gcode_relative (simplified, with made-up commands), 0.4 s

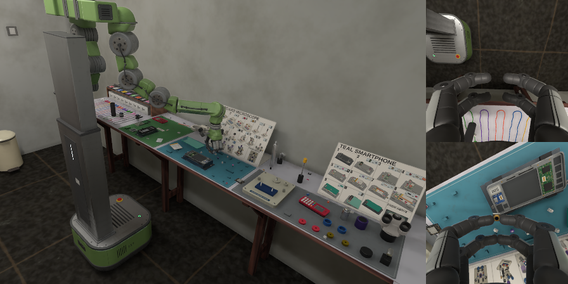R 353 -585 85, 0 0 -100, 37 93 0, 7, tips 18 -11 131, 18 12 131, -18 6 129, -18 -6 129. L 68 541 99, 0 0 -100, -1 100 0, 18, tips 19 17 131, 18 -17 131, -18 -17 131, -18 17 131. Base. Camera -689 -1395 807, 70 55 -45, 64 -76 7

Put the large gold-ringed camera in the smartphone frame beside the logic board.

T1 G91 G1 X0.1 Y0.4 Z0.2 A0.0 B0.0 C0.0 S0.0
T2 G91 G1 X-0.1 Y0.5 Z-0.3 A0.0 B0.0 C0.0 S17.9
M100 (base) -20.5 85.5 0.0
